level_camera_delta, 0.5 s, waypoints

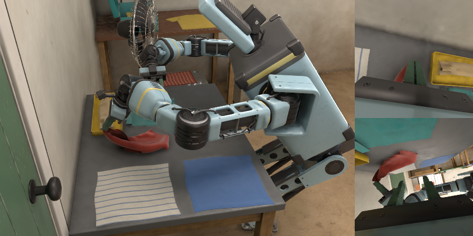R -102 659 1258, 16 47 -87, 98 -1 18, 44. L -279 693 1061, -55 83 4, -10 -11 99, 2. Base. Camera 1554, -1 53 85, 100 2 0

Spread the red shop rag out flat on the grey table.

R500500500 L498500500500500501501 B500500500
